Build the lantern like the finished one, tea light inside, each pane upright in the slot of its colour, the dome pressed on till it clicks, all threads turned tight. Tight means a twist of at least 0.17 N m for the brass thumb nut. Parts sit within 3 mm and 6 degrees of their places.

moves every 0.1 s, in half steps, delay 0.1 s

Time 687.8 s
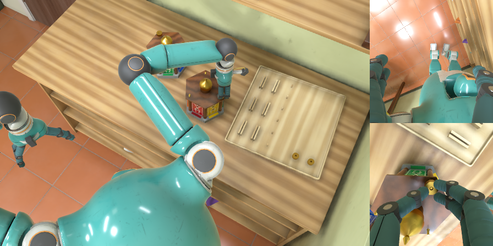C563 R527773421502600496539496408006t500487646i512512647m488511646e459700396 L396719344500600499588501547126t500575645i512426647m488426647e337686306

R498498501500382500500e501466486
R499500498500382500500
R499500498500384500500
R499502498500390500500
R500506500500430500500
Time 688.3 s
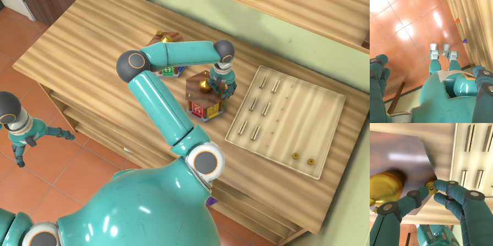C563 R527773421504600499598496480006t500487646i512512647m488511646e460691392 L396719344500600499588501547126t500575645i512426647m488426647e337686306

R500510500500482500500
R500508500500544500500
R500508500498592501500t500501500
R501508502498616501500
R500508500500620500500m500501501
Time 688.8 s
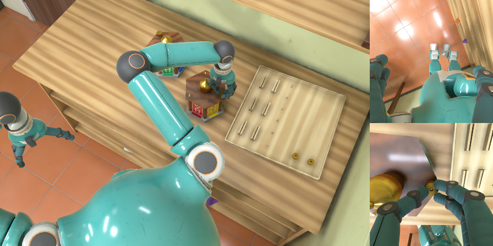C563 R527774421503600497573495431006t500488646i512512647m488511646e459696394 L396719344500600499588501547126t500575645i512426647m488426647e337686306

R500508500500620500500e500526512
R500508500500620500500e503526512
R500508500500620500500
R500508500500620500500m500501502
R500508500501620502500
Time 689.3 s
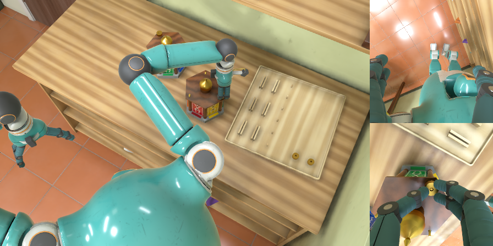C563 R528773421499600496473496404006t500488646i512512647m488511646e459703397 L396719344500600499588501547126t500575645i512426647m488426647e337686306

R499508498501620502500
R499508498500620500500e499520505
R500508500500618500500e499522505
R500508500500620500500e498522504
R500508500500620500500t500500499m500502502e494520501
